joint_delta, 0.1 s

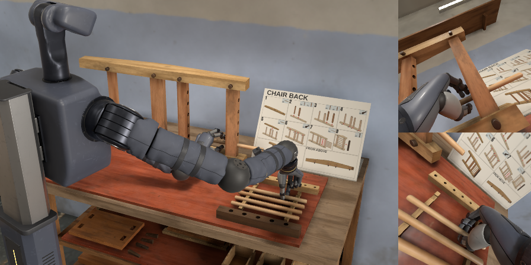R joints 49 47 -52 60 69 -54 -12, 626 -411 33, -16 -5 -99, 95 26 -17, 11, tips 15 33 125, 24 59 126, 6 59 126, -10 41 66, -22 39 59. L joints 50 -10 -96 41 -60 -74 133, 681 -93 118, 94 -6 -33, -33 -9 -94, 20, tips 15 -29 124, 24 -64 125, 6 -65 125, -10 -40 66, -22 -39 60. Torso joints 686. Base. Camera -703 -1148 1000, 69 58 -43, 64 -77 -1

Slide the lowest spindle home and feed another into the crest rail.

R500500500500500500500489t501506498i499497498m500498498r500500499l501501499 L500501500501500500499494t500496500i500504500m500504500r500500500l500500500 B500500500
